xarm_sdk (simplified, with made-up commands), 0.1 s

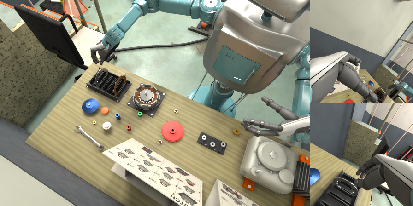R 549 -609 176, 32 6 -95, 20 -98 0, 12, tips 15 34 124, 23 60 126, 6 60 125. L 481 153 464, -8 -96 -26, -99 10 -7, 96, tips 15 12 123, 21 -106 124, 4 -106 125. Base. Camera 855 53 977, -34 -28 -90, -63 78 -1
right.set_servo_cartesian([548.7, -609.2, 176.2, 179.9, -18.8, 11.4])
right.set_gripper_position(103)
right.move_thumb(15.1, 33.5, 124.3)
right.move_index(23.4, 60.1, 125.6)
right.move_middle(6.3, 60.2, 125.2)
left.set_servo_cartesian([481.4, 152.8, 463.7, -164.3, -74.4, -110.9])
left.set_gripper_position(850)
left.move_thumb(15.1, 11.9, 123.1)
left.move_index(21.2, -105.6, 124.3)
left.move_middle(4.1, -106.1, 125.3)
base.move(0.0, 0.0, 0.0)

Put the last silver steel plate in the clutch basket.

right.set_servo_cartesian([548.5, -609.1, 176.1, 179.9, -18.8, 11.3])
right.set_gripper_position(100)
right.move_thumb(14.6, 34.0, 124.9)
right.move_index(23.4, 60.3, 125.6)
right.move_middle(6.3, 60.4, 125.3)
